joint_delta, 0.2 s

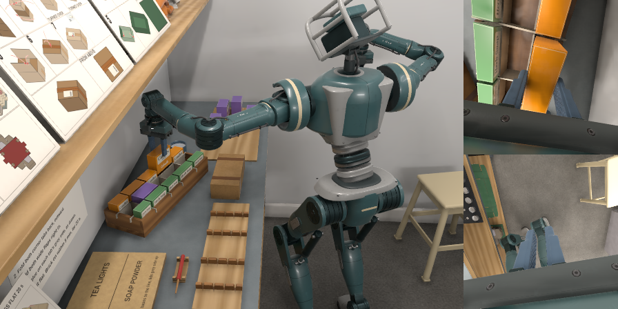R joints 99 65 -75 119 -75 108 73, 369 -274 251, 1 -1 -100, -27 -96 1, 15. L joints 96 110 -90 89 -92 95 -65, 239 651 143, 1 0 -100, 70 71 0, 39. Torso joints 335. Base. Camera -1223 850 943, 82 -27 -49, -33 -94 -3

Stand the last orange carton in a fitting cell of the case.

R500501500501500500500500 L495503489505502484502491
